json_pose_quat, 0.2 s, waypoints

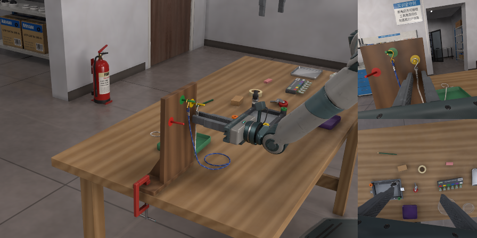R 601 30 408, 0 0 -100, 0 -100 0, 128. L 350 733 193, 97 23 0, 23 -97 0, 24. Base. Camera -542 1711 764, 65 -65 -40, -70 -72 3
{"right": {"position": [0.601, 0.030, 0.408], "rotation": [0.001, 1.000, 0.000, -0.001], "gripper": 0.128}, "left": {"position": [0.350, 0.733, 0.193], "rotation": [0.084, -0.701, -0.083, -0.703], "gripper": 0.024}, "base": [0.000, 0.000, 0.000]}

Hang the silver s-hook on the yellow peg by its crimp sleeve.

{"left": {"position": [0.331, 0.728, 0.192], "rotation": [0.086, -0.703, -0.087, -0.701]}}
